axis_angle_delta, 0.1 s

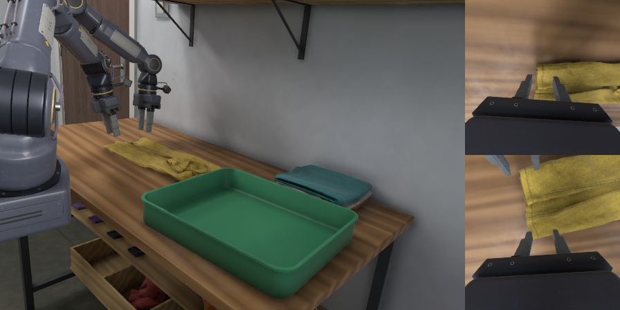R 425 222 68, 22 -6 -97, 0 -100 6, 42. L 556 248 62, -12 -8 -99, 5 -100 8, 42. Base. Camera -84 -913 392, 65 70 -30, 75 -66 8

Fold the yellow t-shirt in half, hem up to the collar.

right position: 0.3 0.6 -0.7; rotation: 0.00 0.02 1.00 3.0
left position: -0.1 -0.1 -0.2; rotation: -0.03 -0.06 1.00 1.0; gripper: 4.3
